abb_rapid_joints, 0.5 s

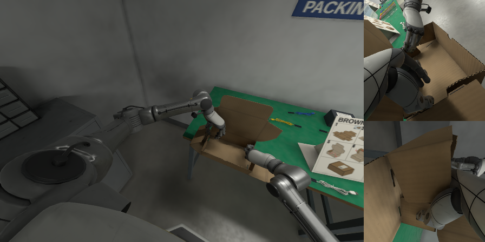R joints 17 36 -40 110 34 -31 -63, 642 -121 853, 84 8 -54, -8 100 3, 0, tips 17 40 134, 25 53 135, 7 53 135, -11 52 132. L joints 48 38 -46 97 81 -73 -37, 623 94 895, 0 5 -100, 1 100 5, 26, tips 15 -30 134, 25 -72 135, 6 -72 136, -11 -73 132. Torso joints 769. Base. Head 27 45. Camera 126 36 1471, 63 32 -70, 45 -89 0
T_ROB_R: MoveAbsJ [16.9,35.9,-40.3,109.9,34.5,-30.8,-63.2], vmax, fine, tool0;
T_ROB_R: g_MoveTo 0.0;
T_ROB_R: Set_thumb [16.8,40.0,134.1];
T_ROB_R: Set_index [24.8,53.4,135.4];
T_ROB_R: Set_middle [6.6,53.4,134.9];
T_ROB_R: Set_ring [-11.0,51.8,131.7];
T_ROB_L: MoveAbsJ [48.1,37.8,-46.1,96.8,81.0,-72.7,-36.9], vmax, fine, tool0;
T_ROB_L: g_MoveTo 26.3;
T_ROB_L: Set_thumb [15.1,-29.6,134.2];
T_ROB_L: Set_index [24.8,-71.9,135.2];
T_ROB_L: Set_middle [6.3,-72.4,135.7];
T_ROB_L: Set_ring [-11.1,-73.1,131.6];
Set_torso [769.1];
Set_base [0.0,0.0,0.0];
Set_head [26.9,44.7];

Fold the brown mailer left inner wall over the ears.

T_ROB_R: MoveAbsJ [17.4,36.0,-40.8,109.0,35.3,-30.4,-63.5], vmax, fine, tool0;
T_ROB_R: Set_thumb [13.8,73.9,118.9];
T_ROB_R: Set_index [18.1,28.3,121.5];
T_ROB_R: Set_middle [6.3,50.7,133.6];
T_ROB_R: Set_ring [-10.8,48.2,129.9];
T_ROB_L: MoveAbsJ [49.0,39.0,-47.0,97.0,80.4,-74.7,-36.4], vmax, fine, tool0;
T_ROB_L: g_MoveTo 27.1;
T_ROB_L: Set_thumb [14.9,-29.0,134.2];
T_ROB_L: Set_index [24.9,-72.0,135.2];
T_ROB_L: Set_middle [6.3,-72.3,135.7];
T_ROB_L: Set_ring [-11.2,-73.1,131.6];
